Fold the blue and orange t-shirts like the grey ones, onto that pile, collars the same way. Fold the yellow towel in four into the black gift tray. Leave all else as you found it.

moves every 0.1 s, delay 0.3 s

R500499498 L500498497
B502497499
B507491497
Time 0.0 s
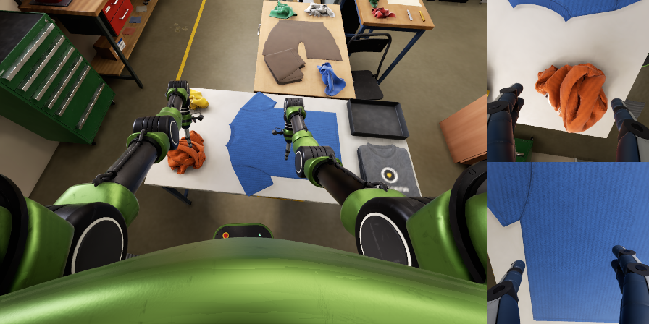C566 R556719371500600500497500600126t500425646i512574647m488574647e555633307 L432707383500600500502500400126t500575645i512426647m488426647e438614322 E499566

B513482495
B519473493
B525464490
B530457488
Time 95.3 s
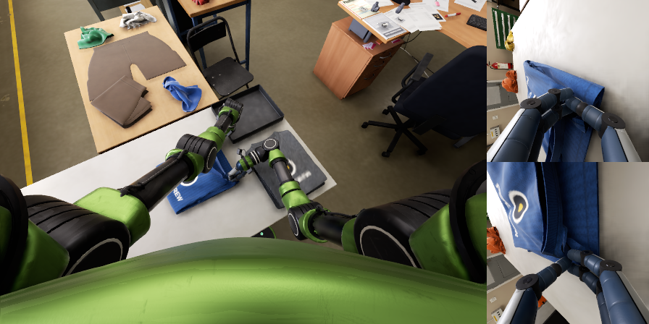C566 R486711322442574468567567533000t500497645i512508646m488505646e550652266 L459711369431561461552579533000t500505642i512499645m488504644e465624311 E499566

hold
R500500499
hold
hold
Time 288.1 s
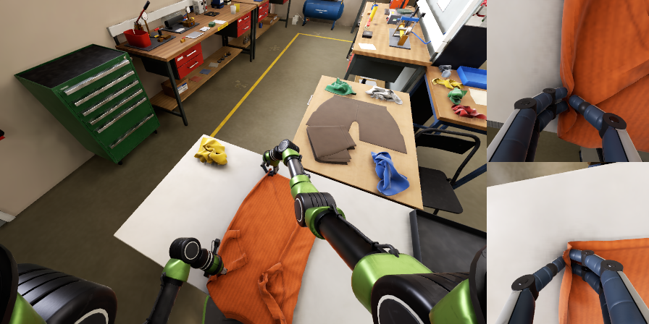C552 R535712400500600500587500451003t500489647i512510647m488509647e553632309 L472712281500600500596500470001t500511645i512492647m488494647e435648203 E500552

Rt500527486i500484491m500483491 Lt500490496i500509495m500510495
Rt500534479i500477487m500476487 Lt500478489i500517490m500519490
Rm500476487 Lt500471483i500522486m500525485
hold
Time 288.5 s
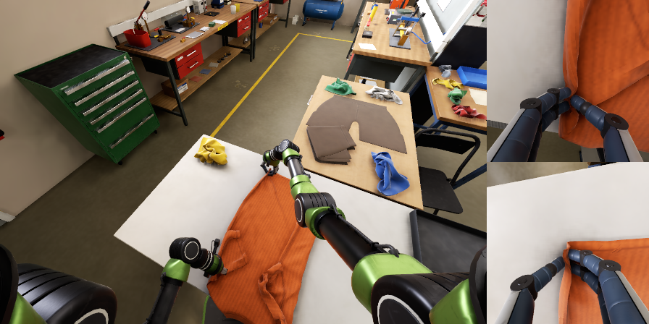C552 R535712400500600500587500451002t500489646i512508647m488508647e553632309 L471711281500600500596500470000t500513645i512497647m488497647e435648203 E500552

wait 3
R503494497500500502500 L502494497502500501500
R506486495501500503500 L505487496504500501500
R509478494502500504500 L507481495506500502500
R511475492502500505500 L509479494507501502500
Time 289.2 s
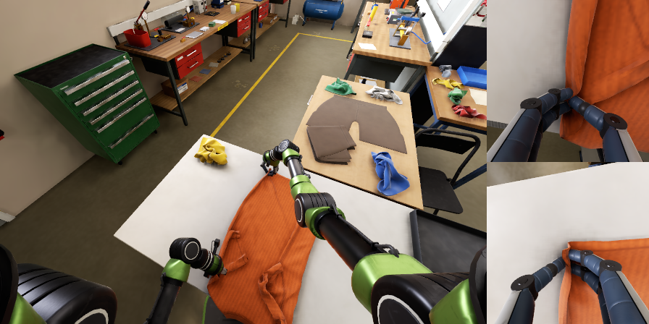C552 R535712400500600500587500451001t500490646i512508646m488507646e553632308 L471712281500600500596500470000t500509644i512499645m488499646e435648202 E500552

R513475491502500505500 L510479493506501503500
R514477491502500505500 L512480493506501503500
R516480491502500504500 L513482493505501503500
R517482490502501505500 L514485492505501503500
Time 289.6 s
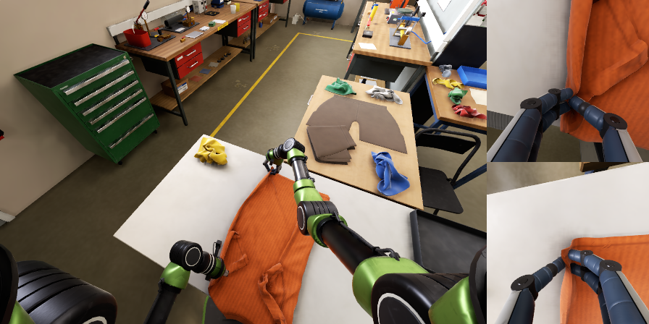C552 R538705398495600502587505451001t500490646i512508646m488507646e555636304 L474706279498600506595504470000t500509644i512499645m488499646e430646200 E500552

R518484490502501505500 L515487491505501503500
R520487489502501505500 L515488490504501503500i500520488
R520490488502500504500 L516491490504502504500
R521493488502500504500 L517493491503501504500
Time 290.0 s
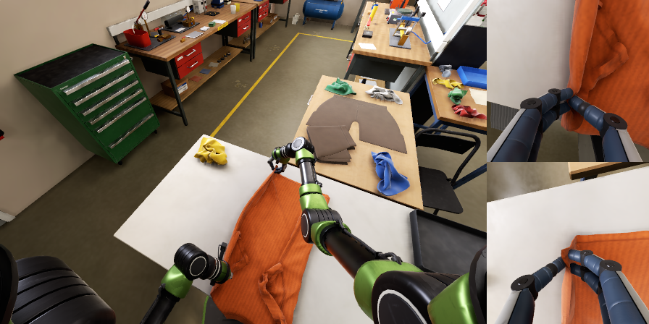C552 R544698395489599505586512451001t500490646i512508646m488507646e559641297 L478700277493599513595510470000t500509644i512499645m488499646e418645203 E500552

R521496488502500505500 L517496491503501504500
R522499489502501505500 L517498491502501505500
R521502488502501505500 L516501490501501505500
R520504488502500504500 L517504491501501505500
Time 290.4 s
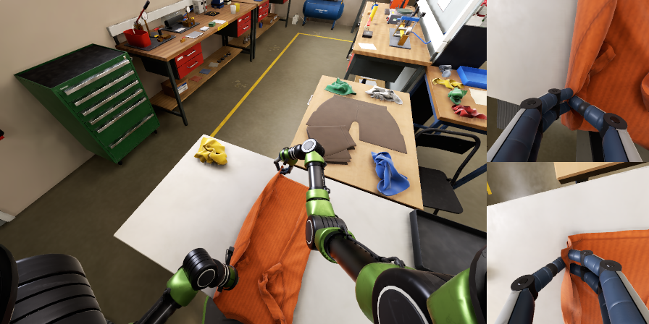C552 R550696392485599507586516451001t500490646i512508646m488507646e561643294 L483697275489598517594515469000t500509644i512499645m488499646e412645209 E500552

R520508489502500504500 L516506491500501505500
R518511489502500505500 L516508491500500506500
R518514490502501505500 L514511492499500506500
R516515490502501505500 L513513493499500506500
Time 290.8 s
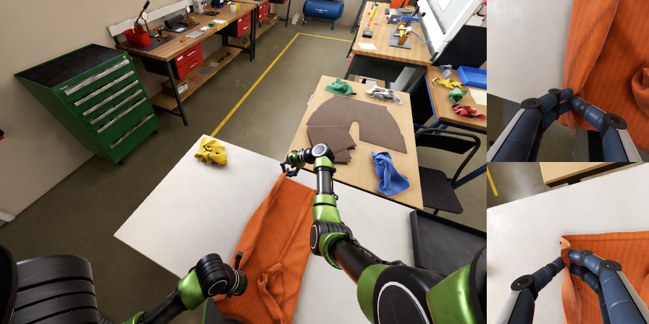C552 R557697388480598509584522451001t500490646i512508646m488507646e565645290 L488698272484597518592521468000t500509644i512499645m488499646e409648219 E500552

R515517491502501504500 L512514494499500506500
R513519492502501504500 L511515493498500506500
R511520493503500505500 L509516494498500506500
R509520494503500504500 L507516495498500506500
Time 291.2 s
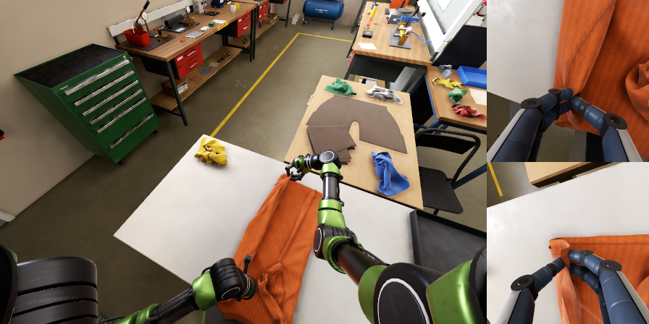C552 R562701385475596512583528451001t500490646i512508646m488507646e567646287 L493701270477596518591527468000t500509644i512499645m488499646e412651227 E500552

R506514496502500503500 L505512497
hold
R501502499
hold
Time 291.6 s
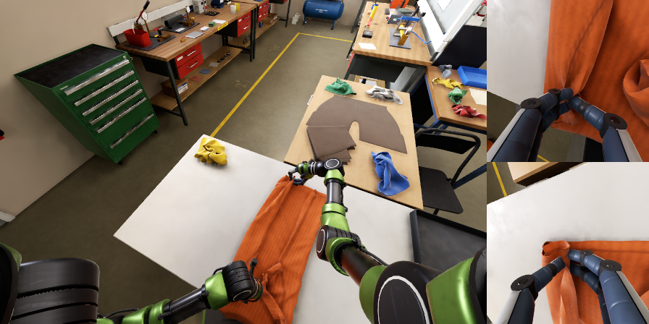C552 R566708383470594514581533452001t500490646i512508646m488507646e569646286 L496707268470594516588533467000t500509644i512499645m488499646e416653232 E500552

hold
hold
hold
hold
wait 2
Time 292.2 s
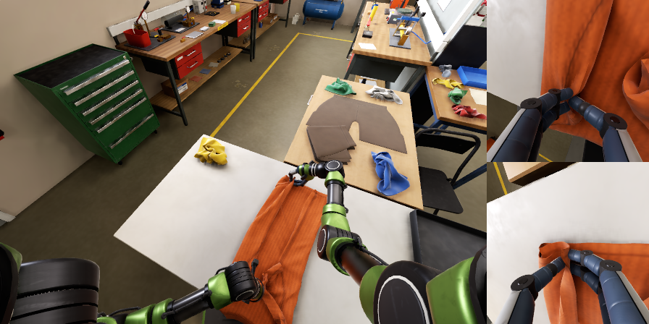C552 R566709383469594515581534452001t500490646i512508646m488507646e570646286 L496708268470594515588534467000t500509644i512499645m488499646e418654232 E500552

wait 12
R500499499t500528483i500482490m500482490 Lt500478488i500515491m500518489
Rt500510493i500497497m500498497 Lt500495496i500498497m500500496
Rt500489499i500513501m500514501 Lt500512501i500480501m500481500
Rt500482500i500518501m500519501 Lt500518502m500478500
Rt500478502i500519501m500519501 Lt500521503i500477502m500476501
Rt500489501i500510501m500510501 Lt500511502i500487501m500487501
Rt500497500i500503500m500503500 Lt500503500i500493500m500495500
Rt500501500
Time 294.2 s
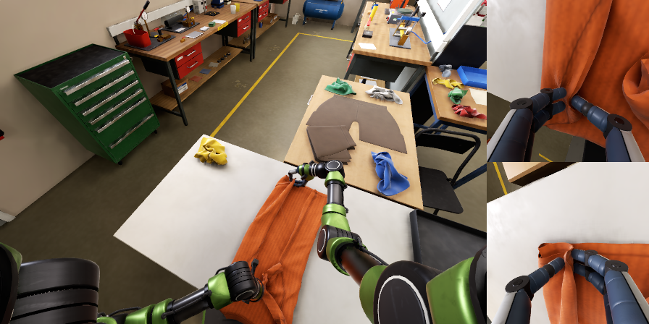C552 R566709383469594515581534452025t500478645i512521646m488521646e570646286 L496708268470594515588534467022t500521645i512483646m488482646e418654232 E500552

R500499499 Lt500499500
L501499499
R501499498 L501499498
L502499498
R502499498
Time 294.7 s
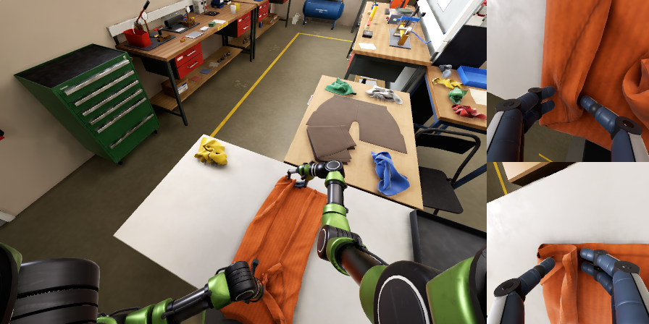C552 R566709383469594515581534452037t500472645i512527647m488527646e570646286 L496708268470594515588534467037t500528645i512473646m488474646e418654232 E500552

R502498498 L502499498
R502498498 L502499498
R502498497 L503498498
R502498497 L503498498
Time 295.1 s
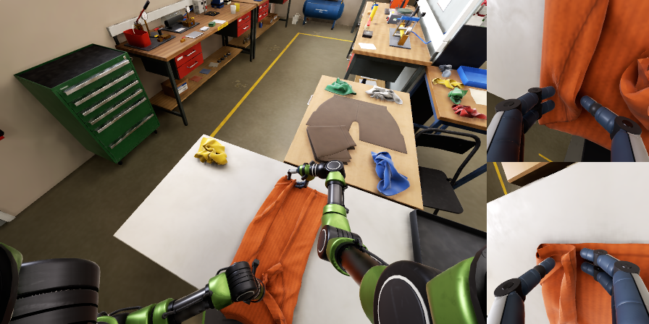C552 R567709383469594515581534452037t500472645i512527647m488527646e570646286 L497707268470594515588534467037t500528646i512473646m488474646e418654233 E500552

R503497497 L503498497
R504493496499500499500 L505494498499499499500
R505487494498500497500 L509487498498499497500
R506479492498500495500 L512479501497500495500
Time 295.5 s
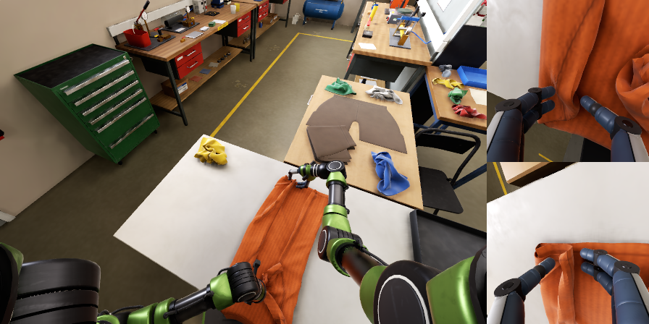C552 R568709382469594515581534452037t500472645i512527647m488527646e570647285 L498707267470594515588534467037t500528646i512473646m488474646e419654234 E500552

R508471489497500493500 L513473503497500494500
R509468486496501492500 L512470506497499492500
R509468483495502491500 L509469508496498491500
R509469478495503491500 L506470511496497490500
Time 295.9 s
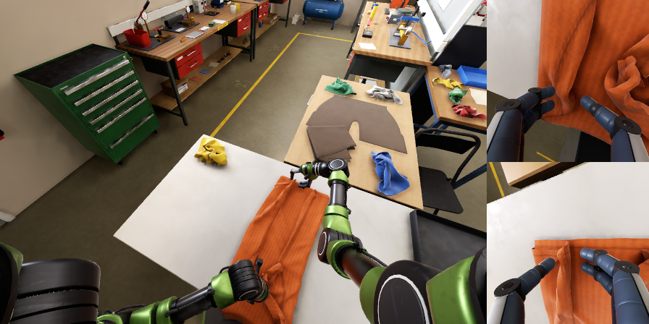C552 R570704380473595513582530451037t500472645i512527647m488527646e570647284 L501703267473595513589530467037t500528646i512473646m488474646e420654234 E500552

R509469474495503490500 L505471513496497490500
R509469468494504490500 L504472514496496490500
R509469464494504490500 L504472516496496490500
R509469459494504490500 L504471517496496490500
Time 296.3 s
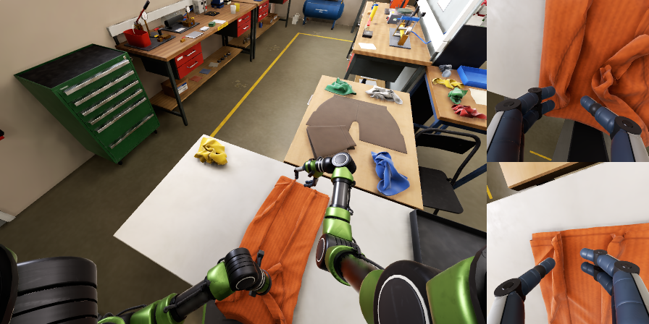C552 R573694375482598509583520448037t500472645i512527647m488527646e568649280 L504693270483598508593519468037t500528646i512473646m488474646e423655233 E500552

R510469455494503490500 L504471518496497490500
R508475462495503492500 L503477515497498492500
R505485476
L500494503499499498500
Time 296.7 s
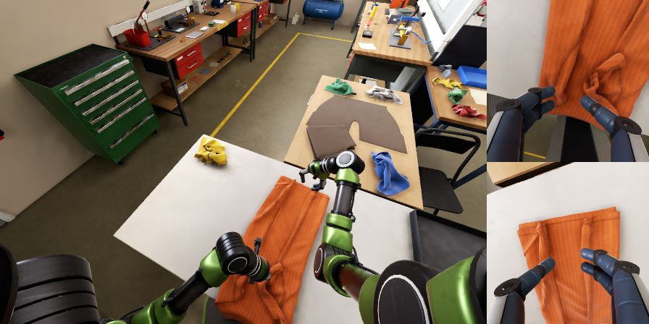C552 R577683361496600503582505443037t500472645i512527647m488527646e565653272 L506682276496600502596505472037t500528646i512473646m488474646e428656231 E500552

hold
hold
hold
B499500500
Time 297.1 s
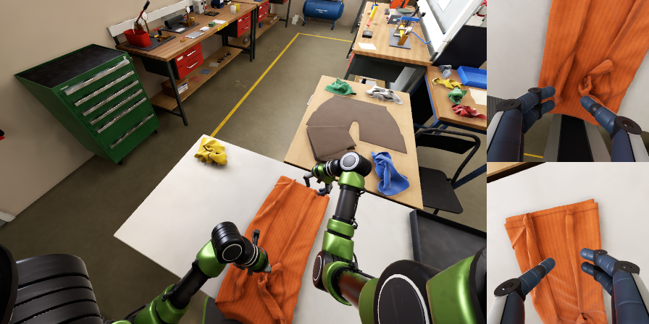C552 R579679355500600500581500441037t500472645i512527647m488527646e565654269 L507679279500600500596500473037t500528646i512473646m488474646e430656231 E500552

B493502494
B482505483
B471509472
B460512463
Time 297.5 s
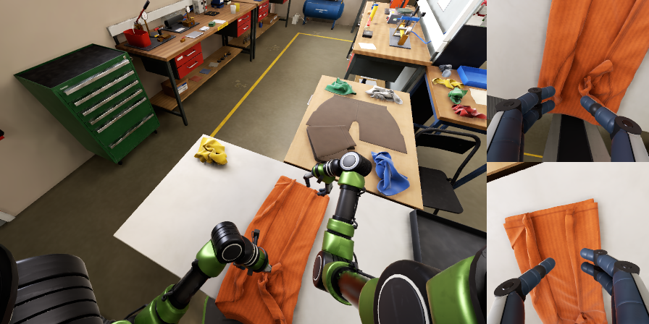C552 R579679354500600500581500441037t500472645i512527647m488527646e564654268 L507679278500600500596500473037t500528646i512473646m488474646e430656230 E500552

B451515454
B445517447
L499500500 B441519443
B439519442
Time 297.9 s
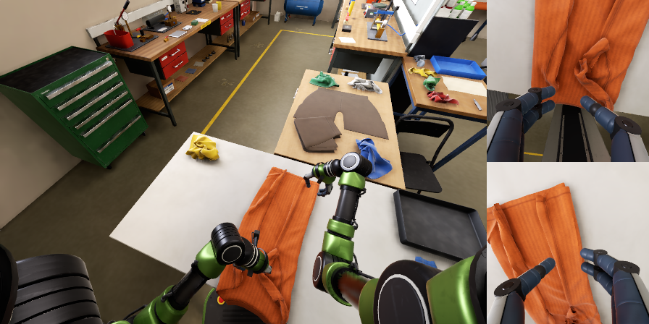C552 R578679354500600500581500441037t500472645i512527647m488527646e564654271 L507679277500600500596500473037t500528646i512473646m488474646e430656231 E500552

B440519442
B443518445
B448517450
B455514457
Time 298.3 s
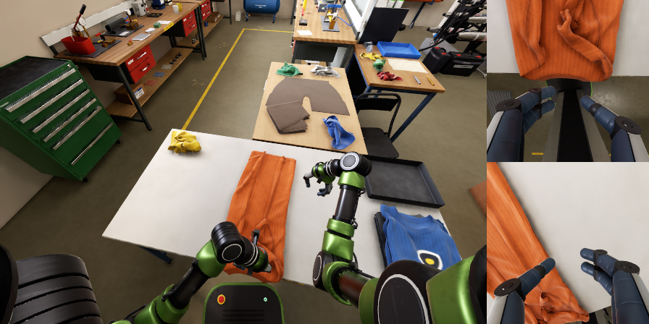C552 R578679355499600500581500441037t500472645i512527647m488527646e564654274 L507679279500600500596500473037t500528646i512473646m488474646e430656233 E500552

B465511465
B475507476
B487504487
hold
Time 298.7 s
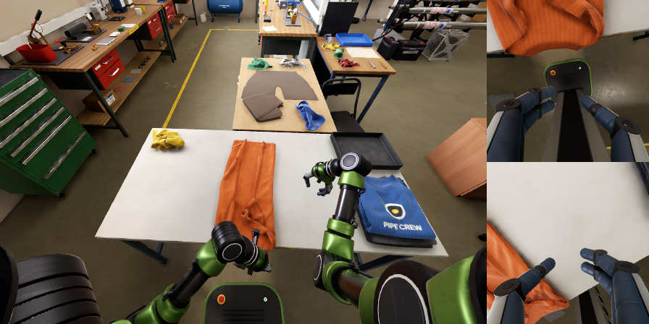C552 R579679356500600500581501441037t500472645i512527647m488527646e565654274 L507679280500600500596500473037t500528646i512473646m488474646e431656234 E500552

hold
hold
hold
hold
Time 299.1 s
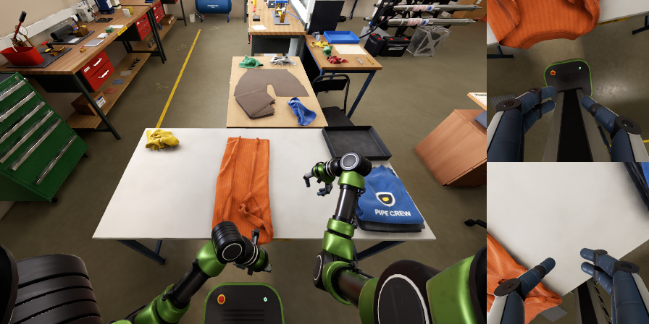C552 R579679355500600500581500441037t500472645i512527647m488527646e565654270 L507679279500600500596500473037t500528646i512473646m488474646e430656232 E500552

hold
hold
hold
hold
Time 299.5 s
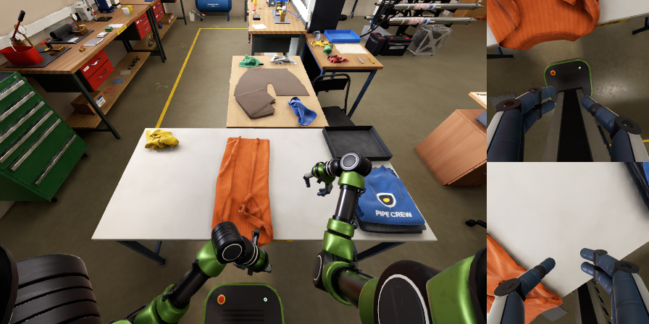C552 R579679355500600500581500441037t500472645i512527647m488527646e565654269 L507679279500600500596500473037t500528646i512473646m488474646e430656231 E500552

R484501488500495500500t500499500i500501500m500501500 L487500510500497500500t500501500i500499500m500499500
R469502476500490500500 L475501520500495500500
R456504467500486500500 L465503529500493500500
R452505465500484500500 L461505532500492500500
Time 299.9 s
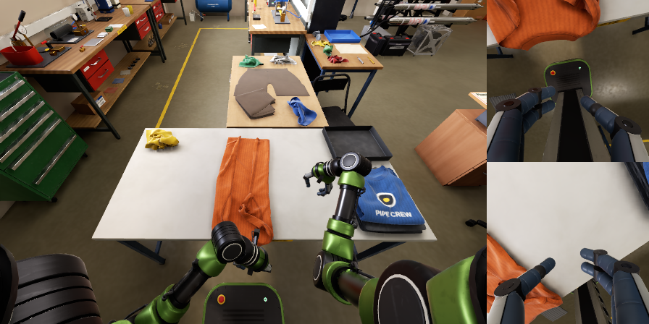C552 R579679355500600500581500441037t500472645i512527647m488527646e565654269 L507679279500600500596500473037t500528646i512473646m488474646e430656231 E500552

R452507465500483500500 L461506534501491500500
R453509465500482500500 L462508534501491501500
R455510466500482500500 L463510535501490501500
R456512466500481500500 L464512534500490501500
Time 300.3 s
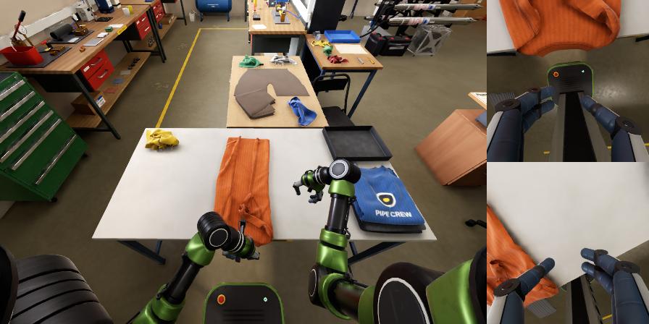C552 R565681345500600500589500455039t500472645i512528647m488527646e560656261 L496680289501600499598499481039t500528646i512472646m488473646e432656227 E500552

R457514466500482501500 L465514534500491500500
R458517466500484502500 L466517534501493499500
R460522467500486503500 L468523534501495498500
R462527468500488504500 L469529534501497498500
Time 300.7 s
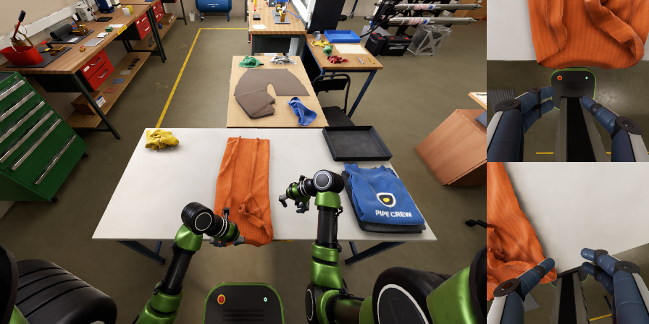C552 R550684334501600500597499475039t500471645i512528647m488528646e556658250 L484683300501600499600499492039t500529646i512472646m488473646e437656225 E500552

R466533470500488504500 L472537532500497498500
R472534474500489504500 L476539528501498498500
R482526482500492503500 L485530518501498498500
R491514490 L492516509501499499500
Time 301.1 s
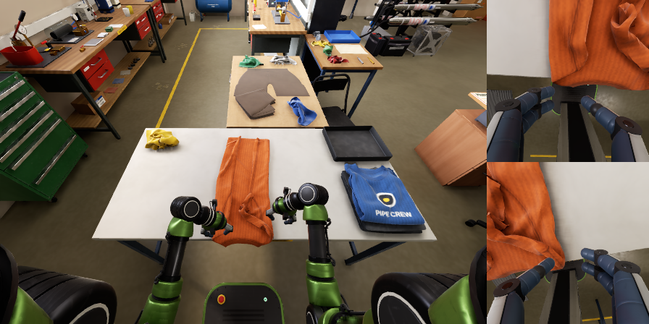C552 R537692324498600500600502491039t500471645i512528647m488528646e555658240 L474691312503600499600497497039t500529646i512472646m488473646e442657229 E500552

hold
hold
hold
hold
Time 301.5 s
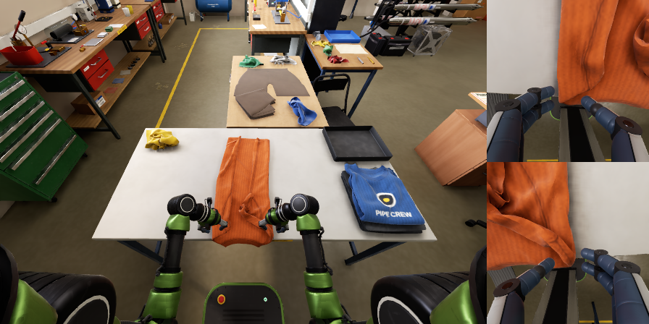C552 R531700318495600500600505499039t500471645i512528647m488528646e556657233 L469701318506600500600494499039t500529646i512472646m488473646e444657233 E500552

hold
hold
R501499499
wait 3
R500506499 L500506499
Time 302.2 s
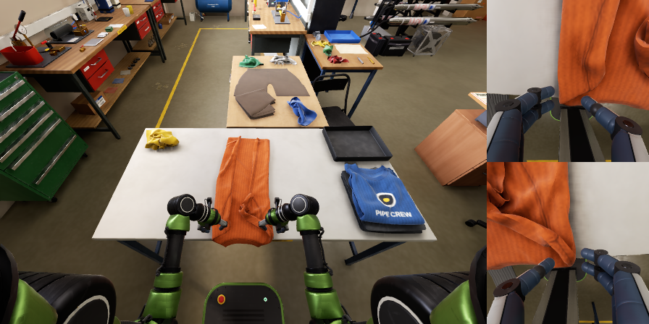C552 R531700318495600500600505499039t500471645i512528647m488528646e556657233 L468701318505600500600495500039t500529646i512472646m488473646e444657233 E500552

R499512499 L500512499
R499517498 L500517498
R499518498 L500518498
R499519498 L500519498
R499518498 L499518498
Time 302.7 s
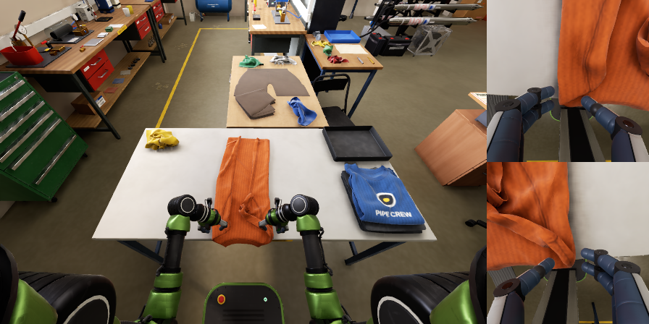C552 R531703318495600500600505499039t500471645i512528647m488528646e556657232 L468703318505600500600495500039t500529646i512472646m488473646e444657233 E500552

R499513499 L499513499
hold
R500502499
hold
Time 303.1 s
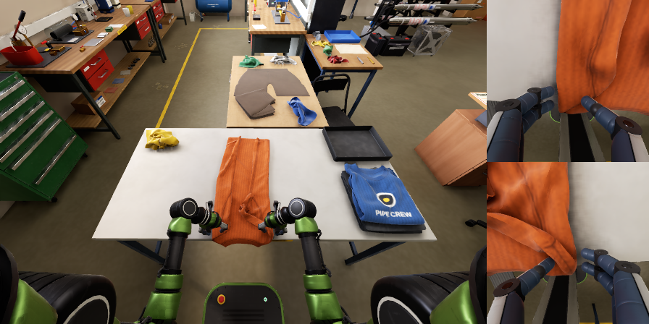C552 R530709318495600500600505499039t500471645i512528647m488528646e556657232 L468709318505600500600495500039t500529646i512472646m488473646e444657232 E500552

hold
R500500499 L500500499
R500501499 L500501499
R500502499 L500502499
R500503499 L501503499
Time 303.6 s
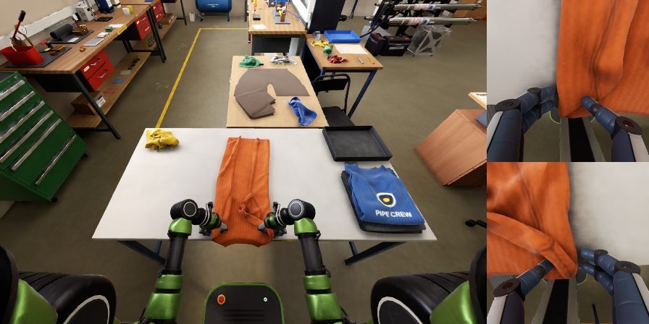C552 R530710318495600500600505499039t500471645i512528647m488528646e556657232 L468711318505600500600495500039t500529646i512472646m488473646e444657232 E500552

R500503499 L501503499
R500503499 L500503499
R500502499 L500503499
Lt500501500
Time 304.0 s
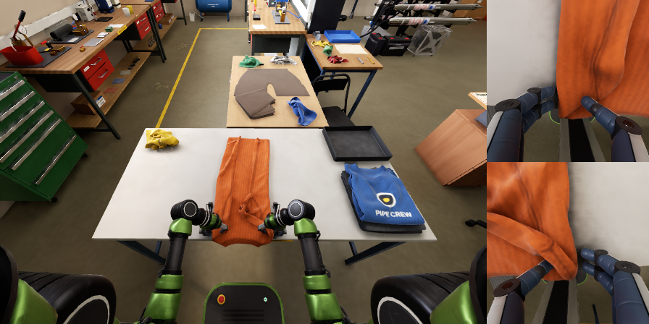C552 R530711318495600500600505499039t500471645i512528647m488528646e556657232 L468712318505600500600495500039t500528646i512472646m488473646e444657232 E500552

hold
Lm500499501
Li500500501
hold
Rt500504500i500496500m500496500 Lt500497500i500503500m500503500
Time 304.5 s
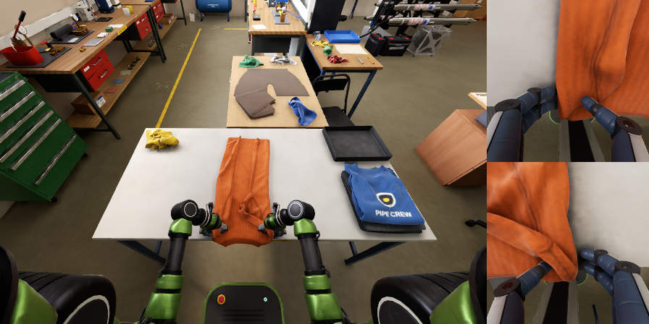C552 R530712318495600500600505499039t500471645i512528647m488528646e556657232 L468712318505600500600495500039t500529645i512472646m488473646e444657232 E500552

R499500500t500505500i500495500m500495500 L501502499t500496500i500505500m500505500
R498500500t500505500i500495500 Lt500495500
Rt500505500i500495500m500495500 L502502499t500495500i500505500m500505500
R498500499t500505500i500495500m500495500 Lt500496500i500505500m500504500
R498501499t500505500i500495500m500495500 L502502499t500496500m500504500
R498502499t500505500i500495500m500495500 L502502498t500496500i500505500m500504500
R498502499t500505500i500495500m500495500 L502502498t500496500i500504500m500504500
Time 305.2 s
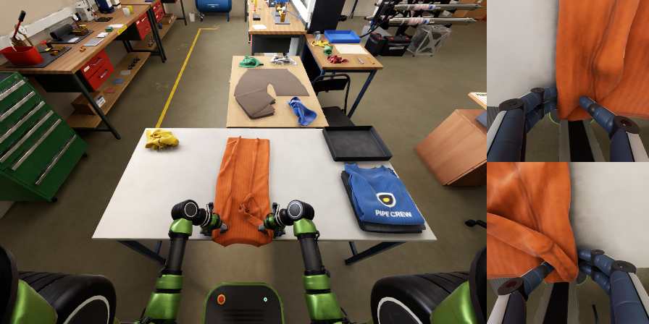C552 R530712318495600500600505499026t500478645i512521647m488522646e556657232 L469712318505600500600495500029t500524645i512478646m488478646e444657232 E500552

R498503499t500505500i500495500m500495500 Lt500496500i500505500m500504500
R497503499t500505500i500495500m500495500 L502502499t500496500i500505500m500504500
Rt500505500i500496500m500495500 Lt500496500i500505500m500504500
R498502499t500505500i500496500m500495500 L502503499t500496500i500505500m500505500
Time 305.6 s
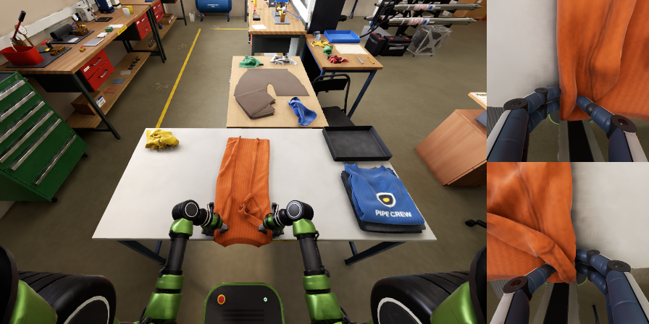C552 R529712318495600500600505499015t500483646i512516646m488516646e556657232 L469712318506600500600494500021t500520645i512483646m488482646e444657232 E500552

Rt500505500i500495500m500495500 Lt500496500i500505500
R499503499t500500499i500495500m500495500 Lt500501500i500505500m500505500
Rt500499500i500495500m500495500 Li500505500m500505500
R500502499i500495500m500495500 L500502499i500505500m500505500
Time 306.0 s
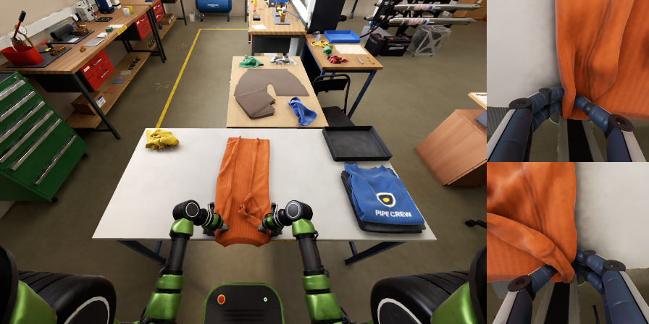C552 R528712318495600500600505499007t500487646i512512646m488511647e556657232 L470712319506600500600494500014t500518645i512487647m488486646e444657233 E500552

R500502499i500495500m500495500 L500502499i500506500m500505500
Ri500494500m500494500 Li500506500m500505500
Ri500494500 L500503499i500506500m500505500
Rt500507497i500495497m500494497 Lm500506500
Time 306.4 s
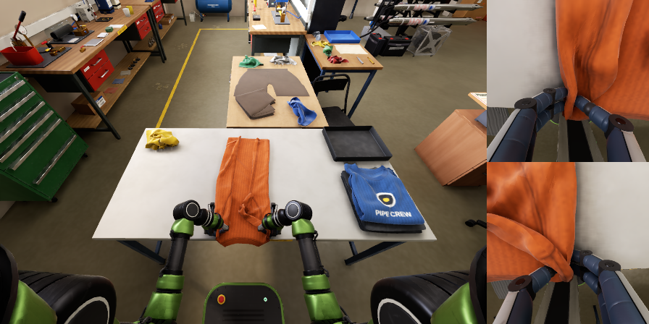C552 R528712318495600500600505499002t500488645i512507647m488506647e556657232 L470712319506600500600494500009t500518645i512492647m488491647e444657233 E500552

Rt500520491i500486492m500486492 Lt500495499i500505498m500505498
Rt500529483i500479487m500478487 Lt500483493i500514492m500513493
Rt500531482i500476486m500476486 Lt500472486i500522486m500521487
Lt500471484i500523485m500522486
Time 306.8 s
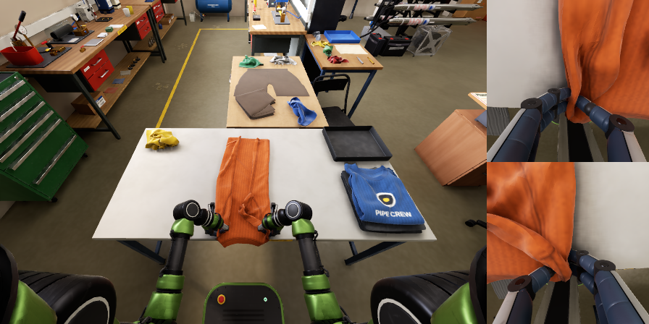C552 R528712318495600500600505499000t500487646i512504647m488503647e556657232 L470712319506600500600494500005t500519645i512497647m488496647e444657233 E500552

Rt500529483m500478487 Li500523486m500521487
hold
Lt500472485
hold
R501500499 L500500498
R501492498502500499500 L500493497501500501500
R501483496503500499500 L500484496502500502500
R501476494504500499500 L499477495504500502500
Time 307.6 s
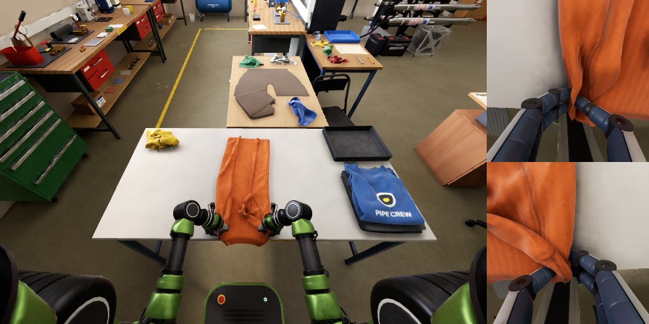C552 R528712318495600500600505499000t500490644i512503646m488501646e556657232 L470712318506600500600494500001t500516644i512499646m488499646e444657232 E500552

R501473492505500498500 L499473493505500502500
R501472490505500498500 L499472489505500502500
R500472487505500498500 L499472486505500502500
R500472483505500499500 L499472483505500502500
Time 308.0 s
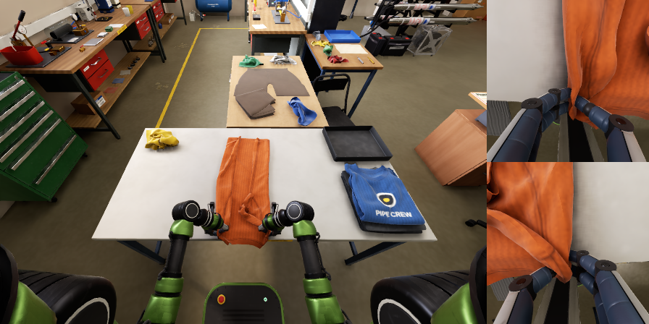C552 R528707317496600503600504499000t500490644i512503646m488501646e556657229 L470707317504600503600496499001t500516644i512499646m488499646e444657230 E500552

R501472478505500499500 L499472478505500501500
R501472473505500498500 L499472473505500501500
R501471469505500498500 L499472469505500501500
R501471465505500498500 L499471465505500502500
